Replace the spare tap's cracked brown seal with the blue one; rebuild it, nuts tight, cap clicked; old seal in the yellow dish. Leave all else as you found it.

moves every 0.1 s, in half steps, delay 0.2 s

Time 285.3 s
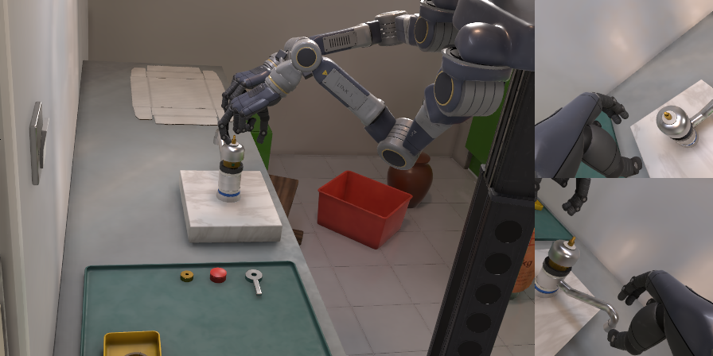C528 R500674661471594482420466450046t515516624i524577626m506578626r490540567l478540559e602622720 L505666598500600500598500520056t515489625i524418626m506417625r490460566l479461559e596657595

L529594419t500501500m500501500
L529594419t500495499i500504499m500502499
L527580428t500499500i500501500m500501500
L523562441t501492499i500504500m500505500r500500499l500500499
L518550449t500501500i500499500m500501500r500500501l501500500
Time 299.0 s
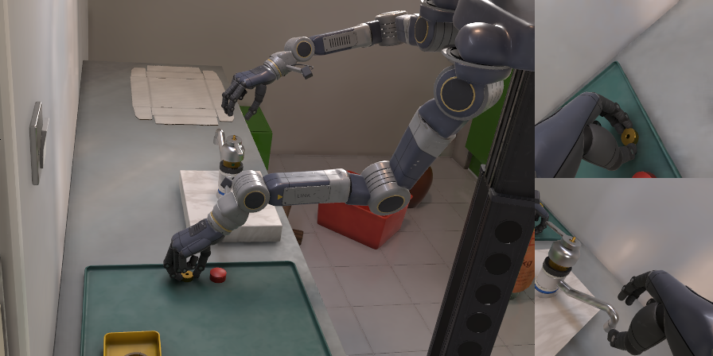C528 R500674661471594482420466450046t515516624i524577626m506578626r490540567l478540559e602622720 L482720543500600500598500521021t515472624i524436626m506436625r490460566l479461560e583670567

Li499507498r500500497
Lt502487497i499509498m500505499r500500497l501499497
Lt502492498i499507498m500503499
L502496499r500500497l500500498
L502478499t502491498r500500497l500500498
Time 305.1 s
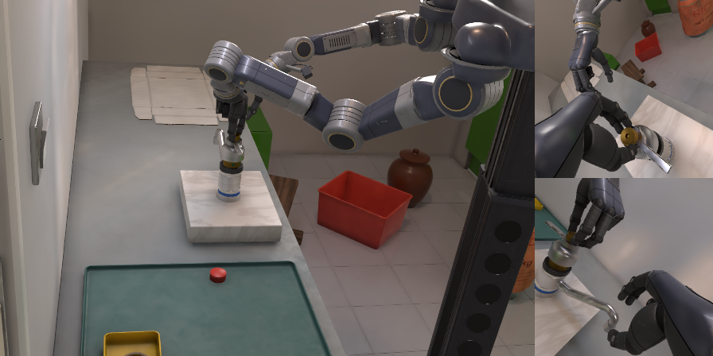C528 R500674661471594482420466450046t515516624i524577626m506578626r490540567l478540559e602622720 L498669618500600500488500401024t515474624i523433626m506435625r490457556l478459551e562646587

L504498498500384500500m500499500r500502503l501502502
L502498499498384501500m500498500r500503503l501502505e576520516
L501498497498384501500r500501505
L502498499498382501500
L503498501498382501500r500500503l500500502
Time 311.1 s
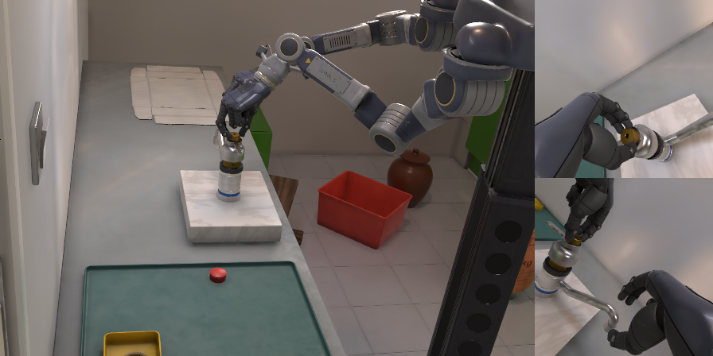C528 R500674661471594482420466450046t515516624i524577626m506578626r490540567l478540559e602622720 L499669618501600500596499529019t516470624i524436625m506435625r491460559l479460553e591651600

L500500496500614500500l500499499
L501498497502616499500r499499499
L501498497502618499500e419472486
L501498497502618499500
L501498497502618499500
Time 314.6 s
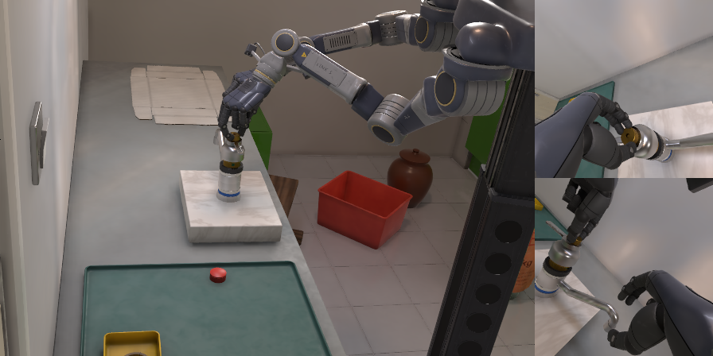C528 R500674661471594482420466450046t515516624i524577626m506578626r490540567l478540559e602622720 L499669618500600500586500551018t516470624i524435625m507437625r490460562l479460555e590647603

L504500498500612500500r500499497l500500498e478518479
L504500498500614500500
L502498499502618499500
L504498498502620499500t500486496r500499498l500499499e420478483
L504498498503618501500
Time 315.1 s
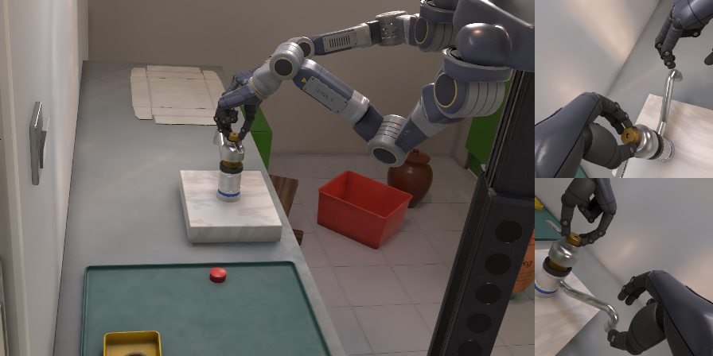C528 R500674660471594482420466450046t515516624i524577626m506578626r490540567l478540559e602622720 L499669617500600499587499451018t516470624i524435625m507437625r490459558l479460553e587655595

L504498498503618501500
L504498498500614500500m499505498r499499499l500499499e408448477
L504498498500594500500
L503498497502568499500t501489497i499506499m500504499r500499500
L503498497502536499500t500496499i500502500m501501500r501500500l500501500
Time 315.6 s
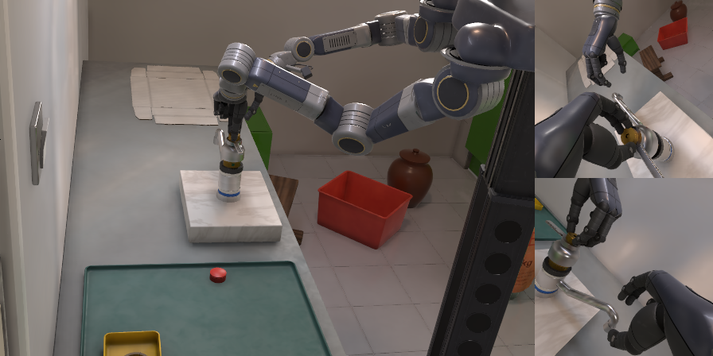C528 R500674661471594482420466450046t515516624i524577626m506578626r490540567l478540559e602622720 L498669618500600499488499401018t515470624i524436625m506437625r490458556l478458551e561643589

L503498497501506502500t500501500i500499500m501499500l500501501
L506498498501476502500t500502500i500498500m500498500r500501500
L504498498500448500500t500503500i500497500m500497500
L504500498500418500500t500503500m500497500e561536522
L504500498500396500500
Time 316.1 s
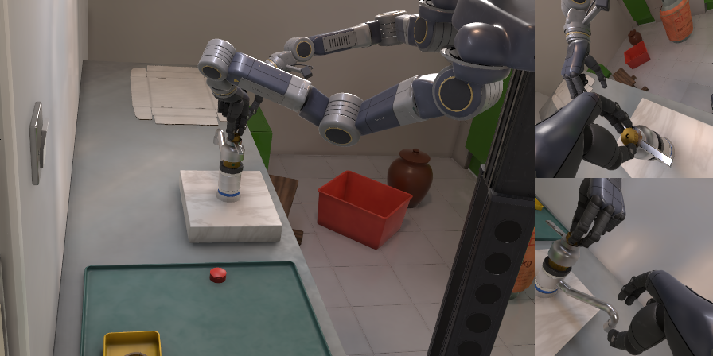C528 R500674661471594482420466450046t515516624i524577626m506578626r490540567l478540559e602622720 L499669618500600500472500404022t514472625i524434626m507435625r491458556l478459551e559642588

L504500498500386500500t501501500r500502502l501500501
L501500497498382501500r500501506l500500503e587534523
L501498497498382501500i500500499r500500505l500501503
L502498499500384500500r500500503l501503504
L502498499500386500500r500500502l501502504
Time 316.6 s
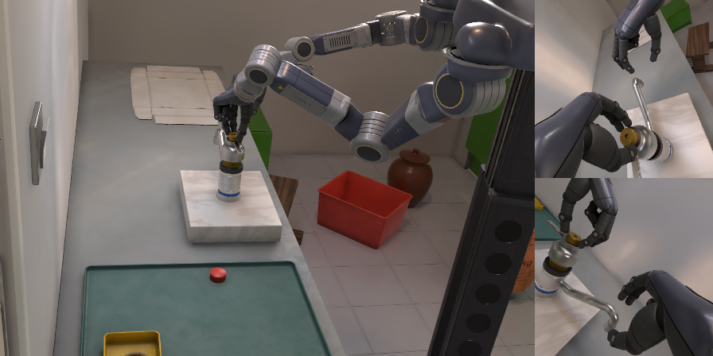C528 R500674661471594482420466450046t515516624i524577626m506578626r490540567l478540559e602622720 L499669617501600500570499429028t515474625i524432626m507432625r490460560l478459554e584654595

L502500499498388501500r500500502l501501503e536482529
L500498500498388501500r500500502
L501498502498388501500r500500502l500500502
L500498500498386501500r500500502
L501498497498386501500t500497500i500501500m500502500r500500502
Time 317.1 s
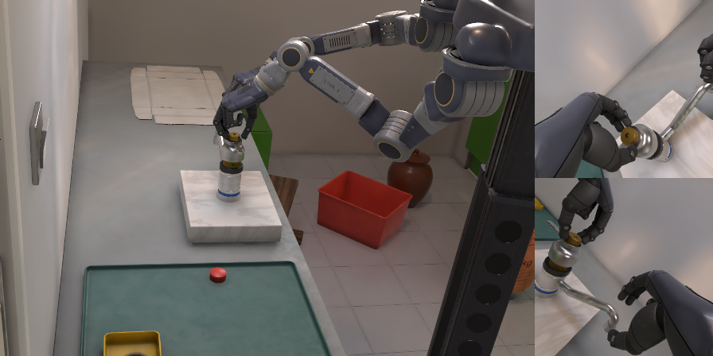C528 R500674661471594482420466450046t515516624i524577626m506578626r490540567l478540559e602622720 L499669617501600501599499516028t515474625i524432625m507432625r490459563l479461558e592652600

L501496497498402501500t500494500i500504500m500505500
L501496497498426501500
L501496497500458500500t500496500i500504500m500501500
Lt501497499i499500500m500501499
Lt502491497i499502499m500504498r500500499l500499499
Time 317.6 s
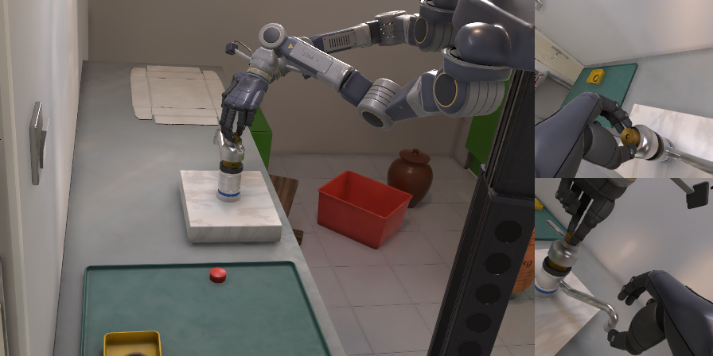C528 R500674661471594482420466450046t515516624i524577626m506578626r490540567l478540559e602622720 L499669618500600500547500589021t515471625i524434625m507435626r491460566l479461560e580636607

Lt502486496i499505499m499506498r500500497l501500497
Lt502485496i499506499m499507498l501499497
L500498496500510500500t502481494i499509497m499508497r500500497
L501498497500534500500t503481494m500508497r499500497l501500498e528520499
L503500497502562499500t502480493i499509497l500500498
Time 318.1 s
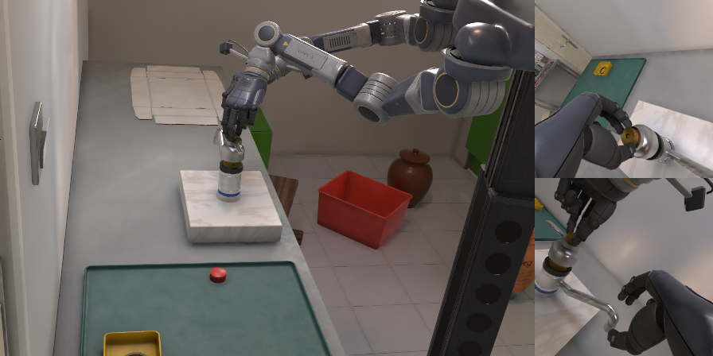C528 R500674661471594482420466450046t515516624i524577626m506578626r490540567l478540559e602622720 L499669618500600500542500591019t515469624i523435625m506437625r491460563l479461557e579635607

L503500497502592499500r500500497l500500498
L501500497501610502500l500500498
L501500497501614502500r500499497l500499498
L501500497500612500500
L501500497500612500500
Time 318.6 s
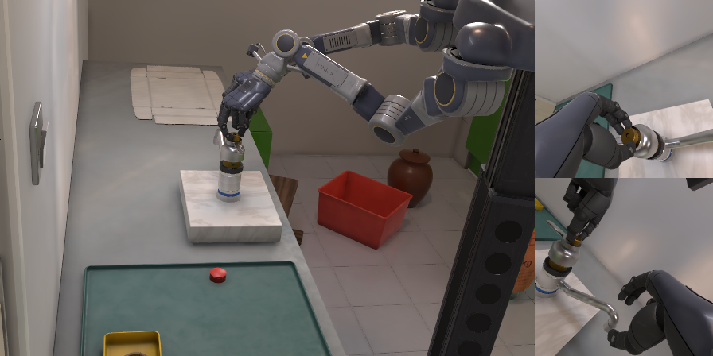C528 R500674660471594482420466450046t515516624i524577626m506578626r490540567l478540559e602622720 L499669618500600500593500538018t515469624i524435625m506437625r490460559l479460554e592650601

L502500499500612500500r500499498l500499498e475512480
L502498499500614500500
L502498499502618499500
L502500499502618499500r499499499e418478484
L504498498503618501500
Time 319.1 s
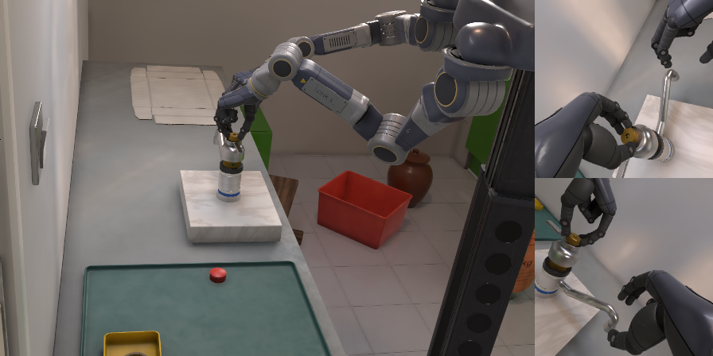C528 R500674660471594482420466450046t515516624i524577626m506578626r490540567l478540559e602622720 L499669617500600499585499448018t515469624i524435625m506437625r490458556l478459551e587654596

L504498498503618501500
L504498498502612499500e411450474
L504498498500590500500
L504498498500562500500t501487496i499506498m500505498
L506498498500530500500t500497500i500501500m500501500
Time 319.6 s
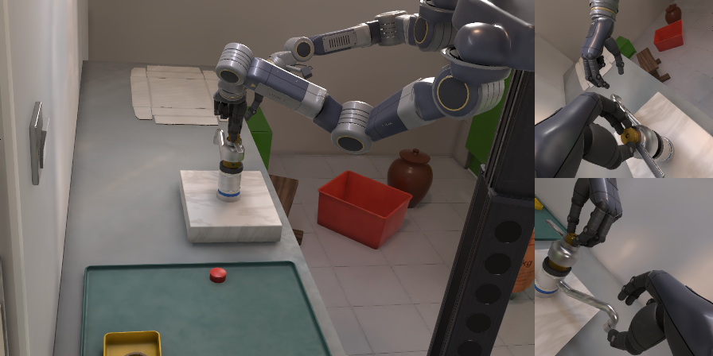C528 R500674661471594482420466450046t515516624i524577626m506578626r490540567l478540559e602622720 L498669617500600500493500400018t515469624i524435625m506437625r490458556l478458551e563645590

L506498498500500500500t500501500i500499500m500499500
L503498497500470500500t500502500i500498500m500498500
L503500497501442502500t500502500i500497500m500497500
L504500498501412502500e569540526
L504500498500392500500i500501500
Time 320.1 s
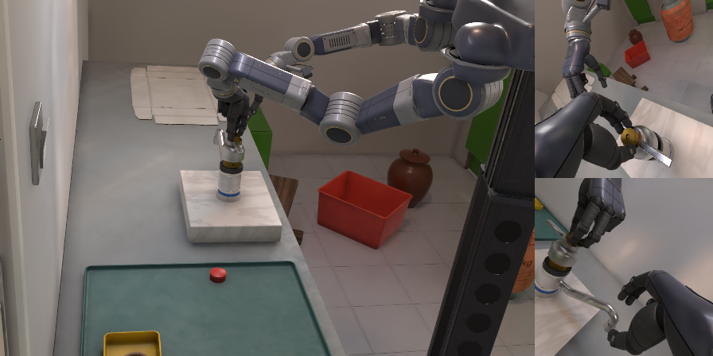C528 R500674661471594482420466450046t515516624i524577626m506578626r490540567l478540559e602622720 L499669618500600499474500403022t514472625i524434625m506435625r489458556l478458551e559642588

L504498498500384500500
L501498497500382500500t501501500i500501500m500499500r500501502l500501501e589532522
L501500497500382500500r500502503
L501500497498384501500t501502500i500499500r500501506l501502505
L502498499498386501500m500499500r500501504l501500504
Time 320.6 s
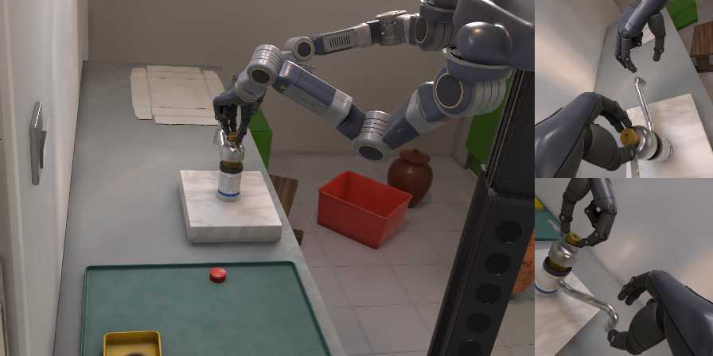C528 R500674661471594482420466450046t515516624i524577626m506578626r490540567l478540559e602622720 L499669618501600500565500424025t514473625i524433625m506433625r490458556l478459551e581653594

L502498499498388501500i500499500l501500503e532478530
L500498500498388501500r500500502l500500502
L500498500498388501500
L500498500498386501500r500500502l500500502
L501496497498386501500t500495500i500503500m500504500r500500503l501501503
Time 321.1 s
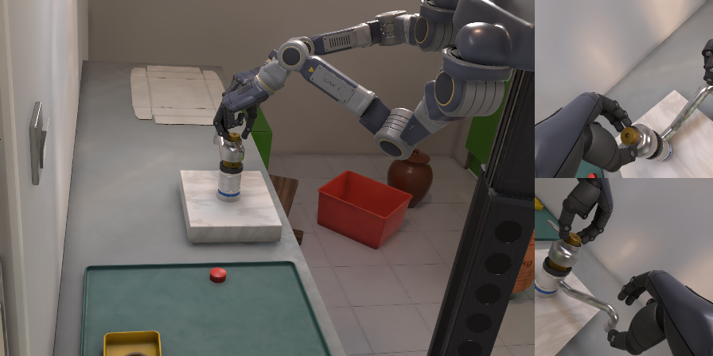C528 R500674661471594482420466450046t515516624i524577626m506578626r490540567l478540559e602622720 L499670618501600501598499520028t515475625i524432625m506432625r490460562l478460556e593650601

L501494497498406501500t500494500i500504500m500505500r500500503
L500496496498434501500t500494500i500504500m500505500
L501498497500464500500t500499500i500504500m501500500
L503498497500492500500t501494498i500501500m500502499
L503500497500522500500t502486496i499504499m500505498r500500498l500499498
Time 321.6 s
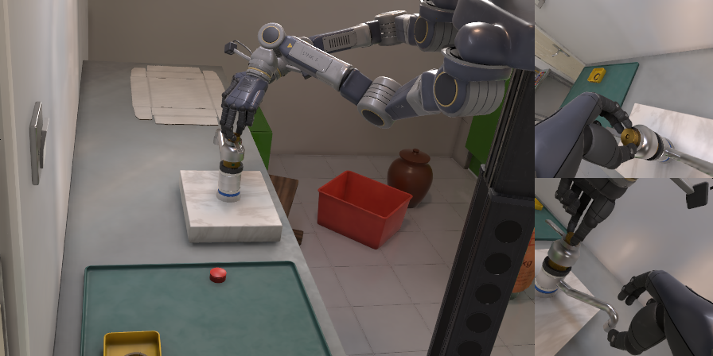C528 R500674661471594482420466450046t515516624i524577626m506578626r490540567l478540559e602622720 L499669618500600500546500589021t515471625i524435625m506435626r490460566l479461560e581636607

L503500497500550500500t503481494i498506498m499508497r500500497l501500497e540534497
L503500497502582499500t502485496i499505498m500506498l501500497
L503500497502606499500t501485496i499507498m500507498r500500497l501500497
L501498497500614500500t500485496r500500497
L501500497500612500500t500482494i499509498m500509497l500500498
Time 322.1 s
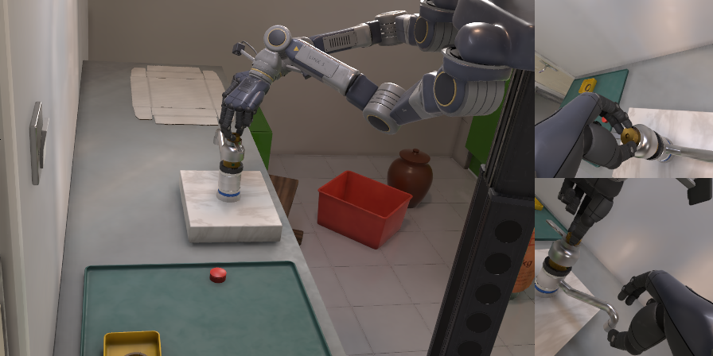C528 R500674661471594482420466450046t515516624i524577626m506578626r490540567l478540559e602622720 L499669618501600500570499571018t516469624i523435625m506436625r490460563l479461557e587642606

L501500497500612500500t500480493i499510497m500509496r500499497l500500498
L501500497501612502500l500499498e483518479
L502500499501614502500i498509497r500499497l500499498
L502498499502616499500
L502498499502618499500
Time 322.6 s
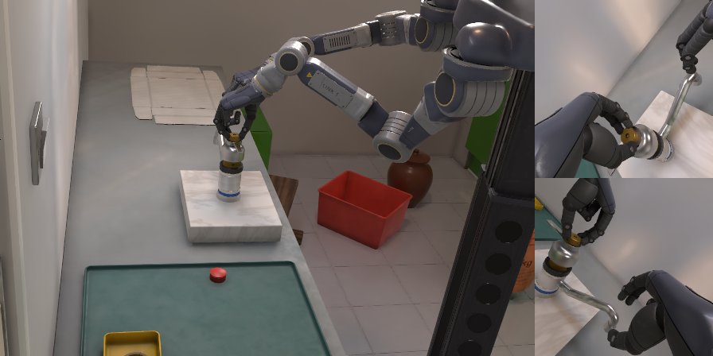C528 R500674660471594482420466450046t515516624i524577626m506578626r490540567l478540559e602622720 L499669617500600500597500475018t516469624i524436625m506437625r490459559l479460553e591653598

L502498499502618499500t500480493r500499499l500499499e411468483
L502498499502618499500
L502498499502618499500
L504498498502600499500r500499499l500499499
L503498497502576499500t499483495i499508498m500507498e441456483
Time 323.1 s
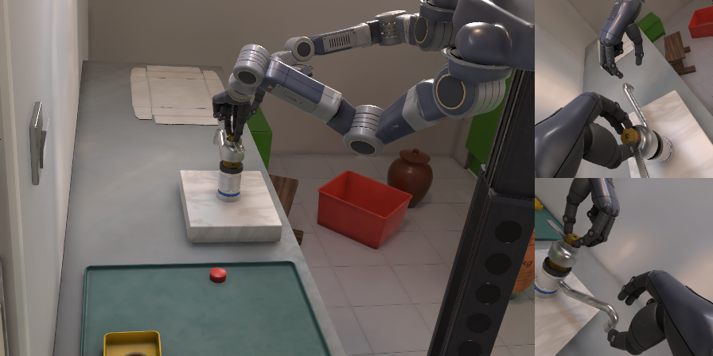C528 R500674660471594482420466450046t515516624i524577626m506578626r490540567l478540559e602622720 L499669617500600499523499403018t516469624i524436625m506436625r490458557l478459552e571648593

L503498497500544500500t500493498i499503499m500503499
L504498498500512500500t500501500i500499500m500500499r500501501l500501501
L504498498500480500500t500502500i500498500m500499500
L504498498500456500500t500503500i500497500m500497500
L504498498500426500500i500497500m500497500
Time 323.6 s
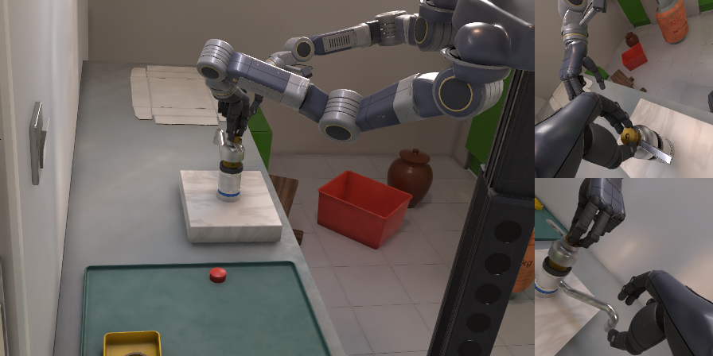C528 R500674661471594482420466450046t515516624i524577626m506578626r490540567l478540559e602622720 L498669618500600500466500406020t516470625i524435625m506435625r490458556l478458551e558640588

L504500498500398500500t500502500i500499500m500499500
L504500498500386500500e591542527
L504500498498384501500i500501500
L503500497498382501500t500501500m500499500r500501504l500500502
L501500497500382500500i499500500l501500503e575512519
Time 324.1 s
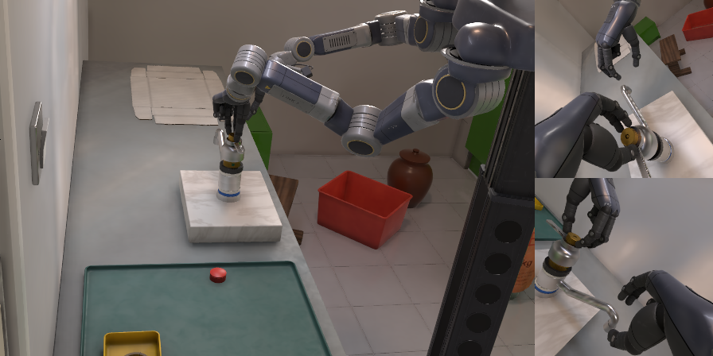C528 R500674661471594482420466450046t515516624i524577626m506578626r490540567l478540559e602622720 L499669618500600500539500408026t515474625i524432625m506433625r490458557l478459552e575650594

L501498497500386500500i500499500l501501503
L502498499498388501500i500499500r500500502l501502504
L501498502498388501500r500500502
L501498502498388501500r500500502l501501503
L500498500497386499500r500500502l500500502
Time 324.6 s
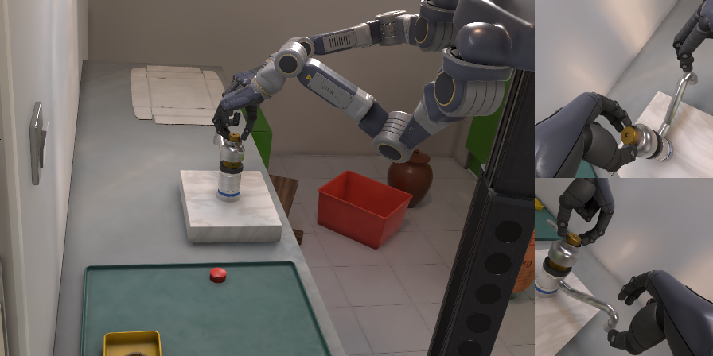C528 R500674661471594482420466450046t515516624i524577626m506578626r490540567l478540559e602622720 L499670617501600501600499491027t515474625i524432625m506432625r490459561l479460556e593652599

L499498498497384499500t500499500r500500503l500500502
L501496497496398502500t500495500i500505500m500504500
L501496497497422503500
L501496497501452502500t500495500i500505500m500504500
L502498495t500498499i499500500m501500500
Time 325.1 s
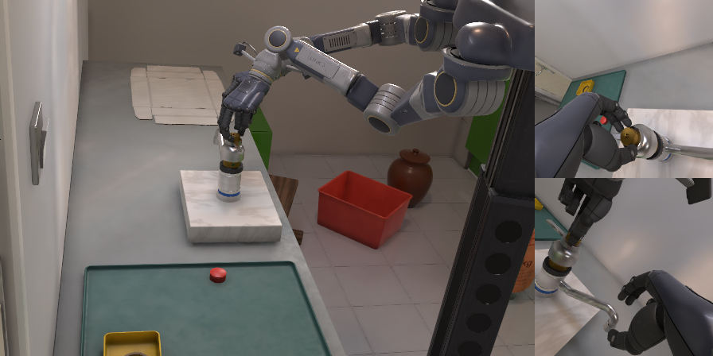C528 R500674661471594482420466450046t515516624i524577626m506578626r490540567l478540559e602622720 L499670618501600500559500581025t515473625i524433625m506433625r490459565l479461559e584639607

Lt501490497i499503499m500504498r500500499l500500499
L503498497500500500500t502483495i499506498m500507497r500500497l501500497
Lt502480493i499509497m499509496
L503498497r500500497l501499497
L503498497500512500500t501481494m500509497r500500497l501500497e506502504
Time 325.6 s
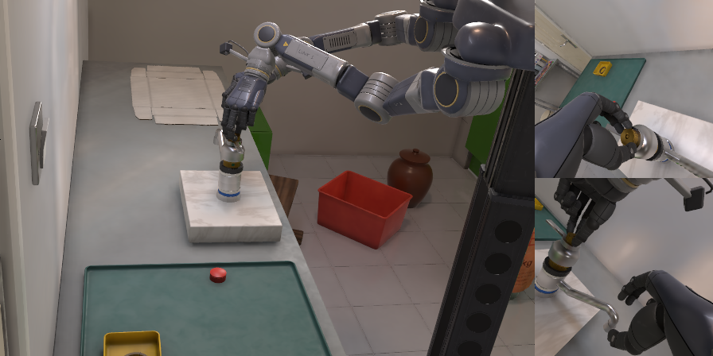C528 R500674661471594482420466450046t515516624i524577626m506578626r490540567l478540559e602622720 L499669618500600500541500591019t515470624i524436625m506435625r490459564l479461558e579634607

L503498497500530500500m500509497l500500498
L503498497502554499500r500500497l500500498
L503498497502578499500
L503500497500594500500r499499497l500499498e553554481
L503500497500598500500
